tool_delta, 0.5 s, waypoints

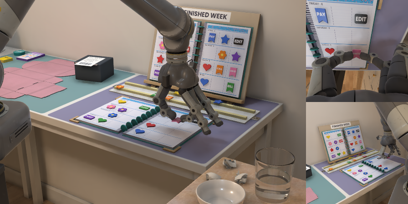R 63 542 1246, 2 100 -1, 81 -2 -59, 16, tips 0 -22 158, 30 115 165, 0 18 160, -30 110 168. Base. Camera 589, -1 36 93, 100 2 0

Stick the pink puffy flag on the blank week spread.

R485508531500499500485t500501499i500502499m500496498r500500500 B500500500
